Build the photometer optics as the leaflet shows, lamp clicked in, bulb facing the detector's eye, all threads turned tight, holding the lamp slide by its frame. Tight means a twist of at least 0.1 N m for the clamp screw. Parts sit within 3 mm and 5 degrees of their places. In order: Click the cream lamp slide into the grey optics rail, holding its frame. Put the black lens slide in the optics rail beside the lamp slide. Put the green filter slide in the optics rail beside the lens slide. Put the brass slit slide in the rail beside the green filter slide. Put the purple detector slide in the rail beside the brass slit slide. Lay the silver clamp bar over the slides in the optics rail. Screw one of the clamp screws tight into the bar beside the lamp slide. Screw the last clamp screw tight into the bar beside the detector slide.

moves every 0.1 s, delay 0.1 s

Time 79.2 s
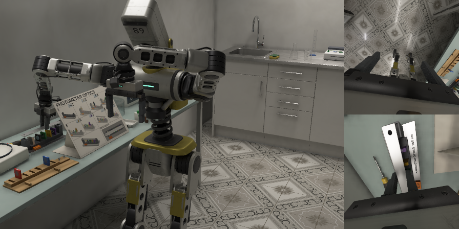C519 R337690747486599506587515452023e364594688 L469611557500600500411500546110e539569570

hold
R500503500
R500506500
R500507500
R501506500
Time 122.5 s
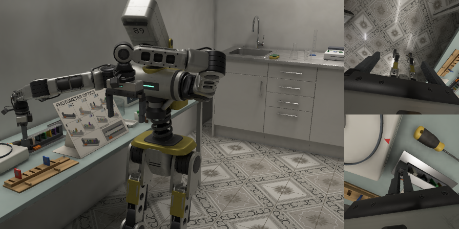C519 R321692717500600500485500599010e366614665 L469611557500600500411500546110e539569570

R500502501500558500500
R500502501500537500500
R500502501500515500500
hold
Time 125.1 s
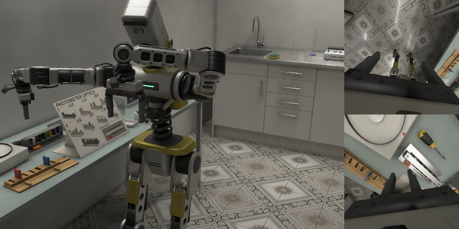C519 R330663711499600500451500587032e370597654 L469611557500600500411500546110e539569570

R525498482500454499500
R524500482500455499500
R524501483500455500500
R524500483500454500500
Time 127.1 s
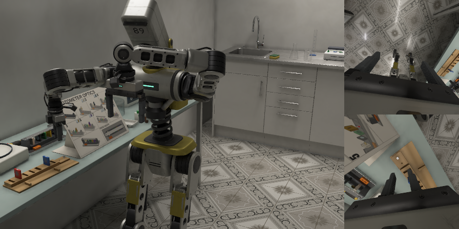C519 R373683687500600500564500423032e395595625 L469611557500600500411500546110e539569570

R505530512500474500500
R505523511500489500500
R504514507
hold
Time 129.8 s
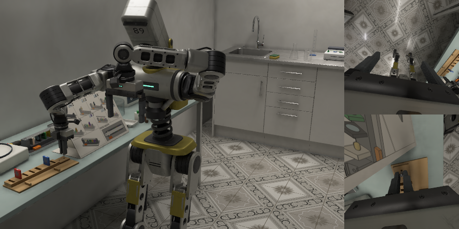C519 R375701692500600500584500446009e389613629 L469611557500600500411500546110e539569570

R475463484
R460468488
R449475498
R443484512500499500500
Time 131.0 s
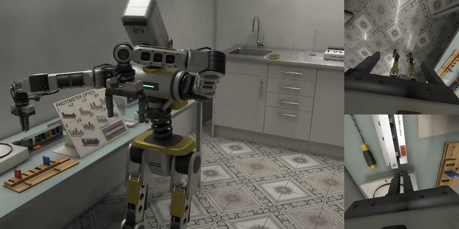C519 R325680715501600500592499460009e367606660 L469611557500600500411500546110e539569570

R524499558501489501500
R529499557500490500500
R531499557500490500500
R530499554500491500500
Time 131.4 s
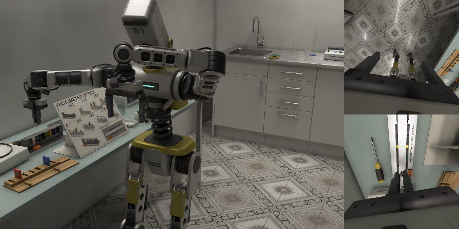C519 R333679740500600500597500475009e363606677 L469611557500600500411500546110e539569570

R527501549501492500500
R523505542501494500500
R518511534500495500500
R512517522
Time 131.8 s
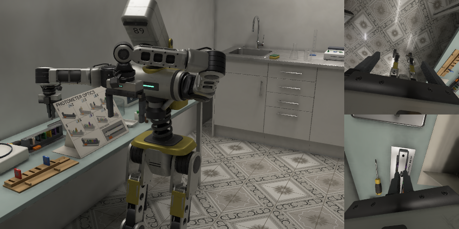C519 R345680761500600500599500487009e363607694 L469611557500600500411500546110e539569570

R506520511
R502513504
hold
hold
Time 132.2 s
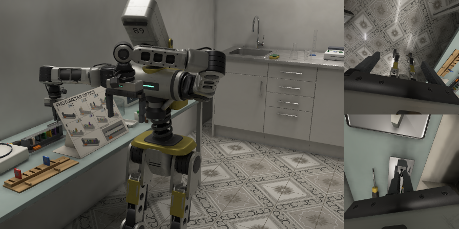C519 R349687768500600500599500489009e364608701 L469611557500600500411500546110e539569570

hold
R500502499
R500504499
R500505499
R500505500
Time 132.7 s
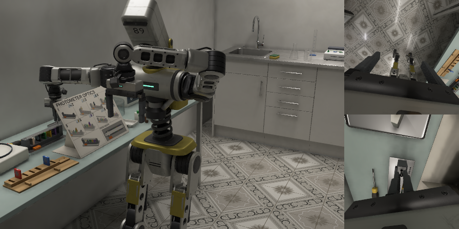C519 R349687767500600500599500489009e364608701 L469611557500600500411500546110e539569570

R500506500
R500506500
R500506500
R500505500
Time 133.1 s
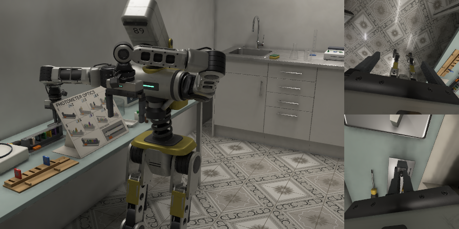C519 R349690767500600500599500489009e365608702 L469611557500600500411500546110e539569570

R500505500
R500504500
R500504500
R500500500
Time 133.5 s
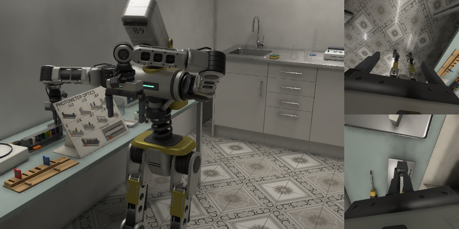C519 R349692767500600500599500489010e365608703 L469611557500600500411500546110e539569570

hold
hold
hold
hold
hold
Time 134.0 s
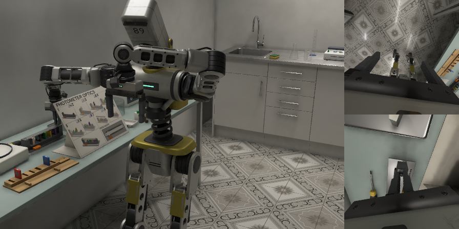C519 R349692767500600500599500489009e365608703 L469611557500600500411500546110e539569570

R500501500500524500500
R500501500500548500500
R500501500500559500500
R500501500500560500500
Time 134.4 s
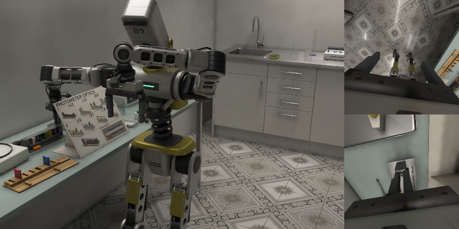C519 R349692767500600500585500447009e365608703 L469611557500600500411500546110e539569570

R500501500500560500500
R500501500500559500500
R500501500500559500500
R500501500500560500500
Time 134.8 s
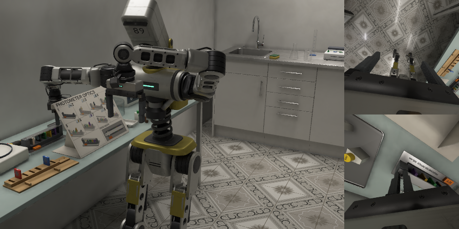C519 R349692767500600500515500401009e365608703 L469611557500600500411500546110e539569570

R500501500500560500500e500504499
R500501500500560500500
R500501500500560500500
R500501500500560500500
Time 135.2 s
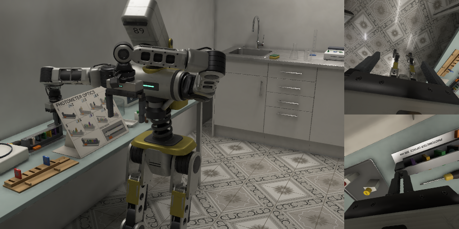C519 R349692767500600500433500426009e365609703 L469611557500600500411500546110e539569570

R500501500500560500500
R500501500500560501500
R500501500500560501500
R500501500500559500500e500504499
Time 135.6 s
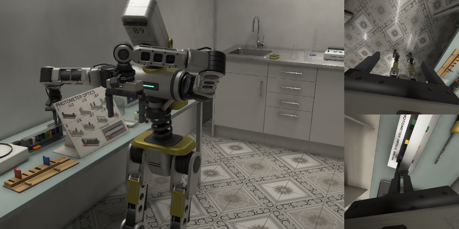C519 R349692767500600500400500504009e365609703 L469611557500600500411500546110e539569570

R500501500499559500500
R500501500499560500500
R500501500500560500500
R500501500500560500500
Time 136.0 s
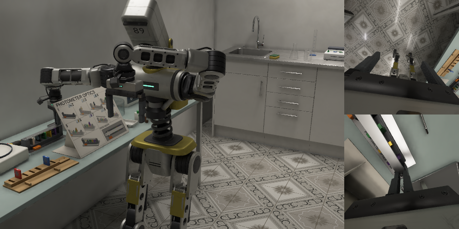C519 R349692767500600500438500579009e365610703 L469611557500600500411500546110e539569570

R500501500500560500500
R500501500500560500500
R500501500500560500500
R500501500500559500500e500504499
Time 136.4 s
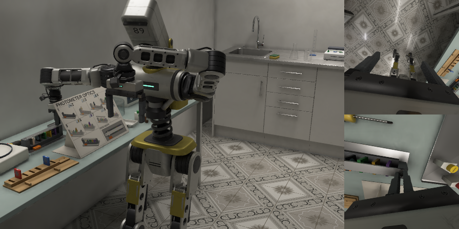C519 R349692767500600500521500598009e365610702 L469611557500600500411500546110e539569570

R500501500500559500500
R500501500500556500500
R500501500500536500500
hold
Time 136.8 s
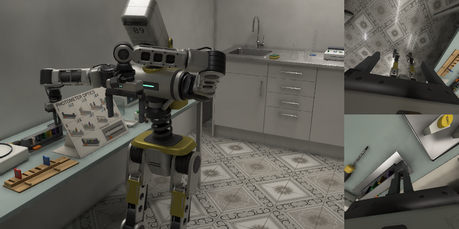C519 R349692767500600500585500552009e365611702 L469611557500600500411500546110e539569570

R500501500500502500500
hold
hold
R500501500500476500510
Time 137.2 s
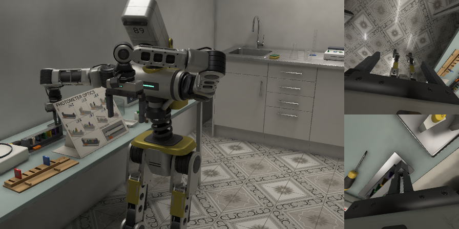C519 R349692767500600500588500548009e365611702 L469611557500600500411500546110e539569570

R500501500500453500500
R500501501500442500500
R500500501500442500500
R500500500500442500500
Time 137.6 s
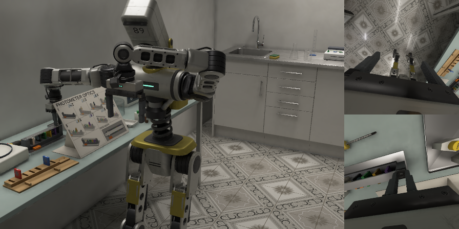C519 R349692767500600500541500591019e365610702 L469611557500600500411500546110e539569570

R500500500500442500500e500502499
R500500500500442500500
R500500500500442500500
R500500500500442500500
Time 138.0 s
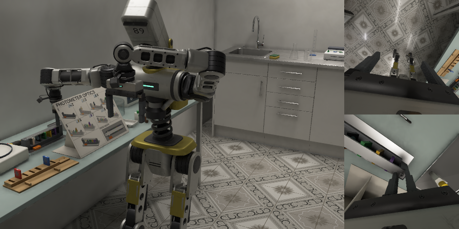C519 R349692767500600500459500591019e365611702 L469611557500600500411500546110e539569570

R500500500500443500500
R500500500501443500500
R500500500501442500500
R500499500500442500500
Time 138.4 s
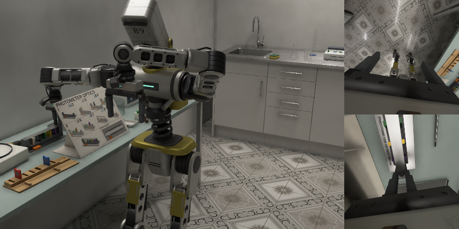C519 R349692767500600500405500531019e365610703 L469611557500600500411500546110e539569570

R500500500500442500500
R500500500500442500500e500502500
R500500500500442500500
R500500500500443500500
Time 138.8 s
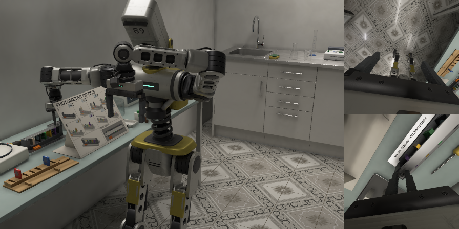C519 R349692767500600500414500449019e365609703 L469611557500600500411500546110e539569570

R500500500500443500500
R500500500500442500500
R500500500500442500500
R500500500500442500500
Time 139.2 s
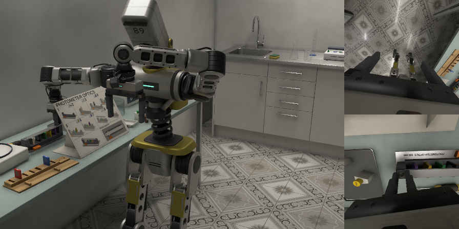C519 R349692767500600500481500402019e365609703 L469611557500600500411500546110e539569570

R500500500500442500500
R500500500500442500500e500502500
R500500500500446500500
R500500500500466500500
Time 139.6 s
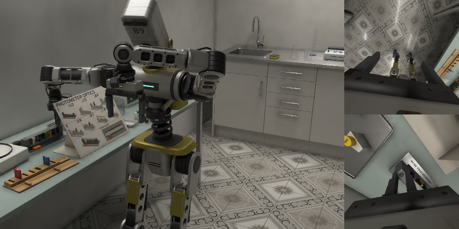C519 R349692767500600500560500420019e365608703 L469611557500600500411500546110e539569570

R500500500500487500500
hold
hold
R500500500500524500481
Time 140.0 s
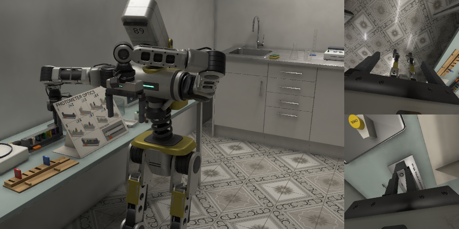C519 R349692767500600500575500434019e365608703 L469611557500600500411500546110e539569570

R500500500500547500500
R500500500500557500500
R500500500500558500500
R500500500500558500500
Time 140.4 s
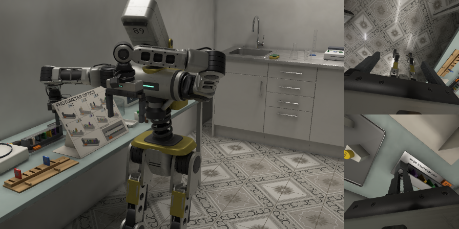C519 R349692767500600500521500402009e365608703 L469611557500600500411500546110e539569570

R500500500500558500500
R500500500500558500500
R500500500500558500500
R500500500500557500500e500504498
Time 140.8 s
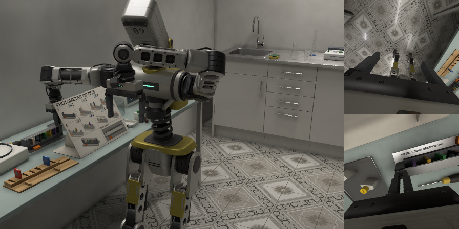C519 R349692767500600500440500420009e365609703 L469611557500600500411500546110e539569570

R500500500500557500500
R500500500500558500500
R500500500500558500500
R500500500500558500500
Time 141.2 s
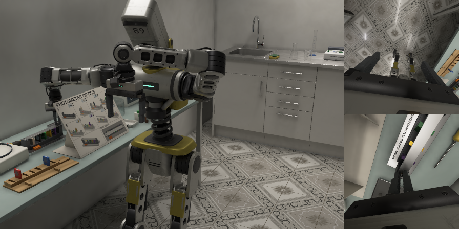C519 R349692767500600500400500491009e365610703 L469611557500600500411500546110e539569570

R500500500500558500500
R500500500500558500500
R500500500500558500500
R500500500500558500500
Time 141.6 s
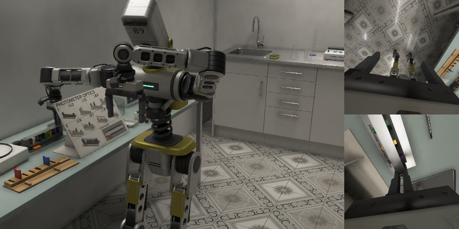C519 R349692767500600500427500568009e365610703 L469611557500600500411500546110e539569570

R500500500500558500500e500504498
R500500500500558500500
R500500500500558500500
R500500500500558500500
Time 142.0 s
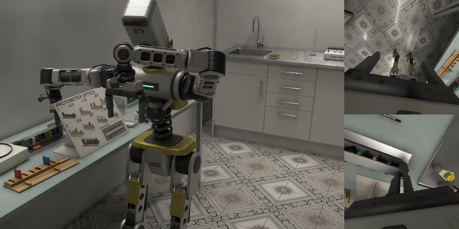C519 R349692767500600500502500600009e365611702 L469611557500600500411500546110e539569570

R500500500500558500500
R500500500500558500500
R500500500500554500500
R500500500500535500500
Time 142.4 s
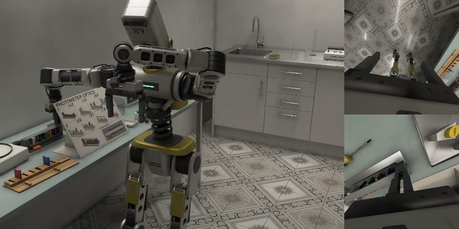C519 R349692767500600500576500565009e365611702 L469611557500600500411500546110e539569570

hold
hold
hold
R500500500500477500510
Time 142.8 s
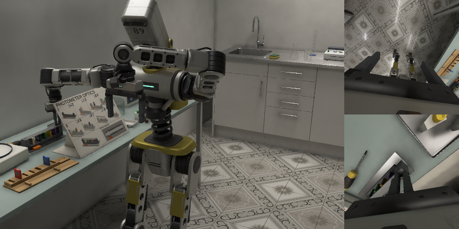C519 R349692767500600500588500548009e365611702 L469611557500600500411500546110e539569570

R500500500500453500500
R500500500500443500500e500502499
R500500500500442500500
R500500500500442500500
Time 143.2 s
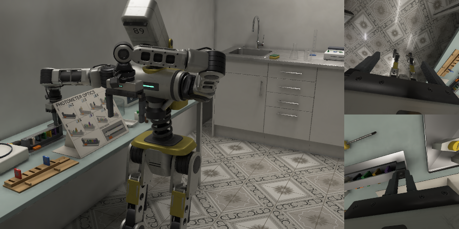C519 R349692768500600500541500591019e365611702 L469611557500600500411500546110e539569570

R500500500500442500500
R500500500500442500500
R500500500500442500500
R500500500500442500500
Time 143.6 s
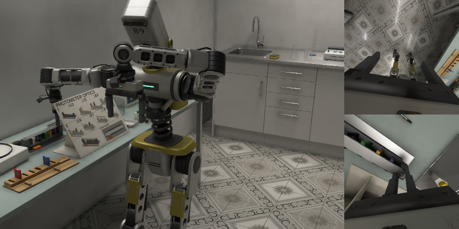C519 R349692767500600500459500591019e365610703 L469611557500600500411500546110e539569570

R500500501500442500500
R500499501500442500500e500502500
R500499500500442500500
R500500499500442500500
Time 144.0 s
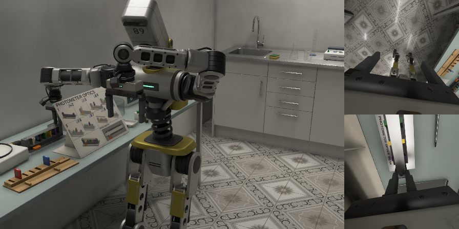C519 R349692768500600500405500530019e365610703 L469611557500600500411500546110e539569570

R500500500500442501500
R500500500500442501500
R500500500501442500500
R500500500501442500500
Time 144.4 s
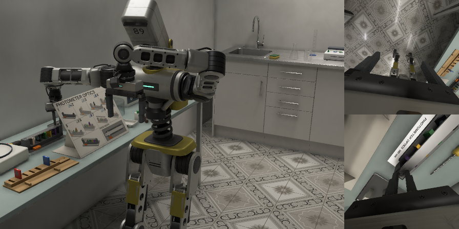C519 R349692767500600500415500448019e365609703 L469611557500600500411500546110e539569570

R500500500500442500500
R501500500500443500500
R500500500500443500500e500503501
R500500500500442500500
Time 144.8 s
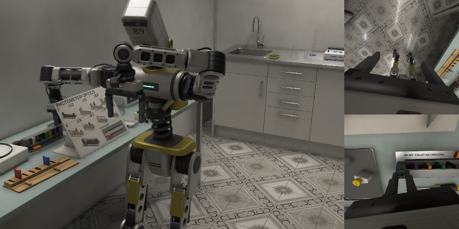C519 R349692767500600500482500402019e365608703 L469611557500600500411500546110e539569570

R500500500500442500500
R500500500500442500500
R500500500500446500500
R500500500500465500500
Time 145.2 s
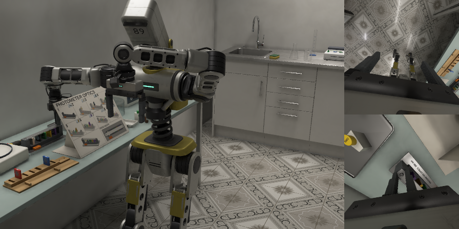C519 R349692767500600500561500421019e365609703 L469611557500600500411500546110e539569570

hold
hold
R500500500500500500500
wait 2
R500500500500524500481
